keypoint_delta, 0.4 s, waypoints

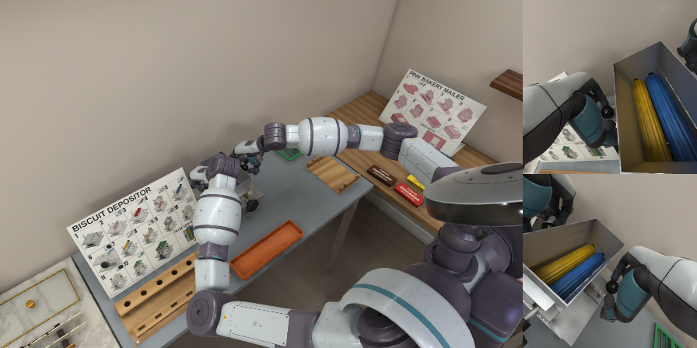R -24 1051 1013, 0 100 0, -82 0 57, 20, tips 24 30 133, 25 86 135, 8 55 93. L -173 1049 879, 0 100 -1, 84 0 -54, 19, tips 24 -31 133, 25 -87 135, 8 -54 93. Base. Camera 2052, 3 73 68, 100 -4 0

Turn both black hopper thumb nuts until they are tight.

R500499500493500504506500495t500505500i501493500m500500500 L499499502497499502504499497t500496500i500501500m500500500 B500500500
